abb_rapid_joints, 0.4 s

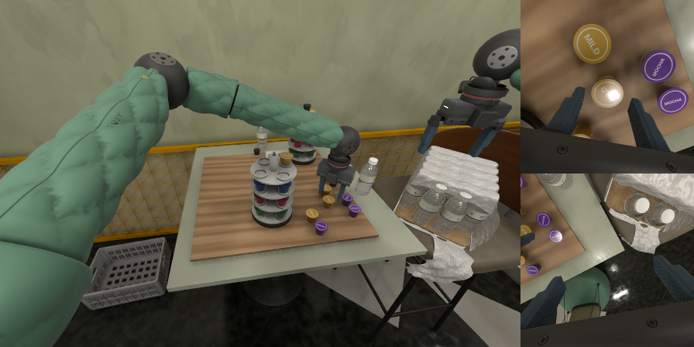R joints 101 67 -83 114 -80 104 -132, 669 -399 301, 0 0 -100, 0 -100 0, 110. L joints 105 9 -113 94 103 -68 52, 729 -159 72, 0 0 -100, -45 -89 0, 55. Torso joints 541. Base. Camera 149 7 565, 80 12 -59, 14 -99 -1
T_ROB_R: MoveAbsJ [100.9,67.4,-83.0,113.6,-79.5,103.8,-132.3], vmax, fine, tool0;
T_ROB_R: g_MoveTo 110.0;
T_ROB_L: MoveAbsJ [104.5,9.4,-113.5,94.1,103.2,-68.4,52.4], vmax, fine, tool0;
T_ROB_L: g_MoveTo 55.1;
Set_torso [540.8];
Set_base [0.0,0.0,0.0];

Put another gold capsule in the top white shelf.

T_ROB_R: MoveAbsJ [100.9,67.4,-83.0,113.7,-79.6,103.8,-132.3], vmax, fine, tool0;
T_ROB_L: MoveAbsJ [103.2,8.8,-114.8,93.8,102.0,-66.8,52.3], vmax, fine, tool0;
